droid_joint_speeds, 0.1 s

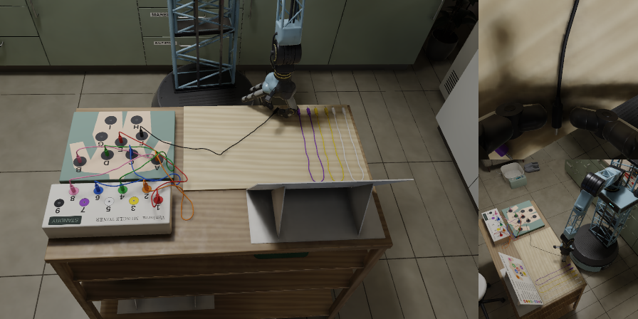R joints -22 59 -6 108 21 15 133, 637 170 805, 0 0 -100, -71 -71 0, 22, tips 0 -24 158, 30 123 158, 0 22 160, -30 125 157. Torso joints 654. Base. Camera 1691 -246 1970, -58 16 -80, 19 98 6

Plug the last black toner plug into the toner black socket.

[0.00, 0.00, 0.00, 0.00, 0.00, 0.00, 0.00, 0.85, 0.000, 0.000, 0.000, 0.000, 0.000, 0.000, 0.000, 0.000, 0.000, 0.000, 0.000, 0.000, 0.000, 0.000, 0.000, 0.00]
